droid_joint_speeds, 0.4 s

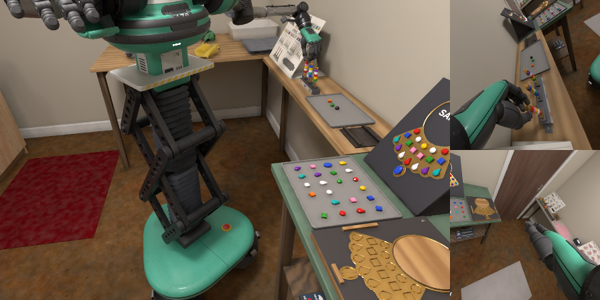R joints 66 111 -33 127 103 -76 25, 342 -377 1263, 0 0 -100, 100 0 0, 30, tips 55 104 74, 27 143 97, 5 153 102, -18 145 97, -40 123 85. L joints -46 47 72 54 96 -88 -94, 60 727 918, 1 0 -100, -95 32 -1, 10, tips 15 -35 124, 21 -64 126, 4 -55 124, -13 -54 122, -27 -57 109. Torso joints 352. Base. Camera 799 -507 1334, -62 57 -55, 70 72 -4

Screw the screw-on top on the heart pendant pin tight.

[-0.01, -0.01, 0.01, 0.00, -0.01, -0.01, 0.01, 0.69, 0.000, 0.000, 0.000, 0.000, 0.000, 0.000, 0.000, 0.000, 0.000, 0.000, 0.000, 0.000, 0.000, 0.000, 0.000, -0.09, -0.54, 0.13, 0.83, -0.34, 0.68, 1.31, 0.74, 0.000, 0.012, 0.000, 0.000, -0.003, -0.001, 0.000, -0.019, 0.001, 0.000, -0.026, 0.000, 0.000, -0.024, 0.000, 0.000, 0.000, 0.000, 0.000]
